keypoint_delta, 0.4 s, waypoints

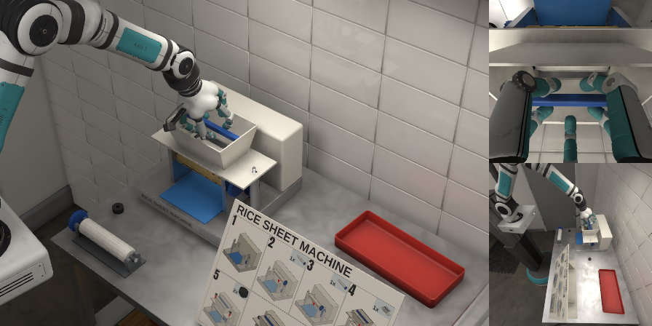R -108 1193 1562, 27 92 29, 4 -32 95, 52, tips 0 -34 146, 32 -10 146, 20 27 147, -20 27 147, -32 -11 147. Base. Camera 1438, -2 65 76, 100 3 0

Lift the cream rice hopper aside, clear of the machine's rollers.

R500500500501499505500502496t500501500i500500500m499499500r501499500l502501500 B500500500
